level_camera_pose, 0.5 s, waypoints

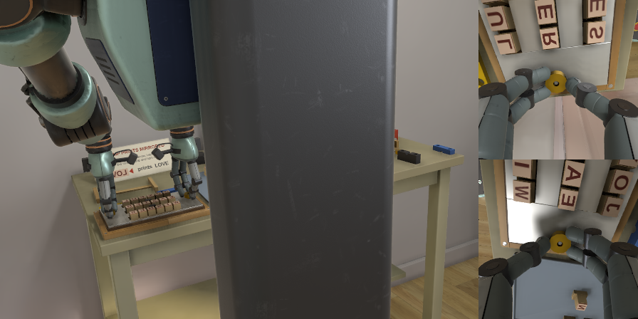R -159 436 1150, 1 100 0, -59 1 80, 16, tips 0 -17 145, 12 16 146, -12 16 146. L -342 436 1066, 0 100 0, 26 0 -97, 16, tips 0 17 145, 12 -17 146, -12 -16 146. Base. Camera 479, -2 30 95, 100 7 0
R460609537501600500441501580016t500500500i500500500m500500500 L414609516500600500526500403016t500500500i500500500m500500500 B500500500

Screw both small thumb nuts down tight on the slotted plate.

R460609537500600500550500586001t500506498i500496499m500494498 L414609517500600500421500439001t500492497i500507497m500505498
